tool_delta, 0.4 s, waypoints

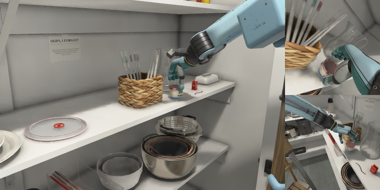R 138 224 1029, -9 95 29, -29 -30 91, 78, tips 15 0 125, 21 93 125, 4 93 126, -12 94 122, -27 93 108. Camera 1614, 0 26 97, 100 0 0

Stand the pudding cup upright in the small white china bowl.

R495498540500500501468t500516500i501494500m500483500r500482500l500486501
